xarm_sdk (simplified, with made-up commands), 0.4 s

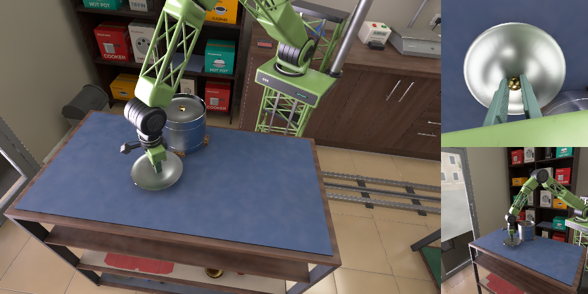R 918 -71 943, 0 0 -100, -31 -95 0, 22. Base. Camera 1205 392 1610, -57 -39 -72, -62 78 6
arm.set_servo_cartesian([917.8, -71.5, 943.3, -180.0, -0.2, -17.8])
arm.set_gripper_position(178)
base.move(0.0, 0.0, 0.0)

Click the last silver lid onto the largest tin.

arm.set_servo_cartesian([916.9, -72.4, 1034.9, -180.0, -0.1, -17.8])
arm.set_gripper_position(106)
